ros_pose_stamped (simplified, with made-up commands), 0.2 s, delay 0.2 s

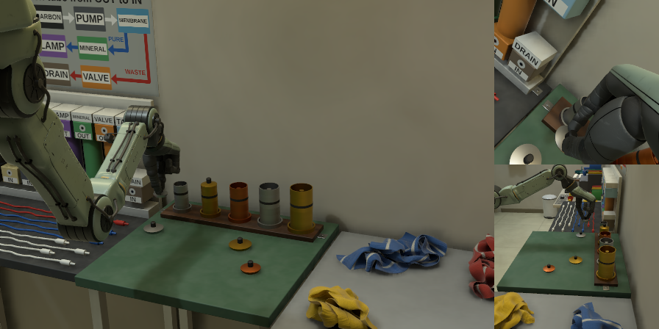R 681 294 125, 2 1 -100, 91 41 3, 1, tips 20 40 148, 22 67 151, 8 54 76, -13 52 68. Base. Camera -595 -1107 895, 71 61 -36, 64 -77 -4
pose: {position: {x: 0.6806, y: 0.2943, z: 0.1247}, orientation: {x: 0.541, y: 0.841, z: 0.012, w: 0.006}}
gripper: {position: 0.0012}
thumb: {thumb_x: 0.0197, thumb_y: 0.0400, thumb_z: 0.1484}
index: {index_x: 0.0217, index_y: 0.0671, index_z: 0.1506}
middle: {middle_x: 0.0082, middle_y: 0.0536, middle_z: 0.0756}
ring: {ring_x: -0.0133, ring_y: 0.0519, ring_z: 0.0677}
base: {forward: 0.0000, left: 0.0000, turn_left: 0.000}

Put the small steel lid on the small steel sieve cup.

pose: {position: {x: 0.7580, y: 0.3098, z: 0.1395}, orientation: {x: 0.541, y: 0.841, z: 0.016, w: 0.009}}
gripper: {position: 0.0000}
thumb: {thumb_x: 0.0213, thumb_y: 0.0521, thumb_z: 0.1449}
index: {index_x: 0.0237, index_y: 0.0542, index_z: 0.1453}
middle: {middle_x: 0.0082, middle_y: 0.0536, middle_z: 0.0754}
ring: {ring_x: -0.0133, ring_y: 0.0520, ring_z: 0.0677}
base: {forward: 0.0001, left: 0.0000, turn_left: 0.000}
